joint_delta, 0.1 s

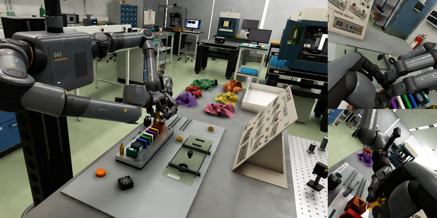R joints 73 53 -86 99 -32 22 99, 500 95 142, 12 42 -90, -1 91 42, 22, tips 17 28 123, 25 67 124, 6 66 124, -13 40 66. L joints 61 90 -94 127 50 8 104, 505 116 119, -14 -89 -43, -98 7 18, 3, tips 17 -32 123, 25 -59 124, 6 -45 63, -14 -42 56. Torso joints 655. Base. Camera 888 -692 545, -38 83 -40, 89 44 7

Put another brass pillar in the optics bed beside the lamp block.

R499498499499500498499496t501505499i500497500m500498499r500501499 L500500500500500500500497t501495499i499506498m500500500r500501500 B500500500
